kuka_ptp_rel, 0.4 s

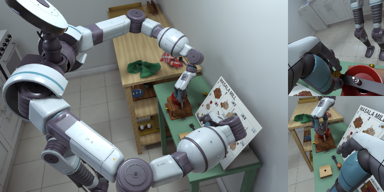R joints 79 38 -74 76 119 -74 -31, 676 -87 192, -54 19 -82, 34 94 0, 119, tips 21 -14 152, 30 130 154, 6 130 154. L joints 97 49 -104 90 125 -73 -98, 615 216 150, 1 -1 -100, 61 79 0, 17, tips 22 -38 153, 34 -76 155, 8 -76 153. Torso joints 542. Base. Camera 516 -918 1111, -8 77 -63, 99 2 -11

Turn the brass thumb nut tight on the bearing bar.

R: PTP_REL {A1 -0.15, A2 -0.10, A3 -0.04, A4 -0.23, A5 0.03, A6 -0.03, A7 -0.15}
L: PTP_REL {A1 2.51, A2 -9.20, A3 -4.14, A4 -3.63, A5 -7.83, A6 -18.98, A7 -32.00}
L: GRIP(2.0)
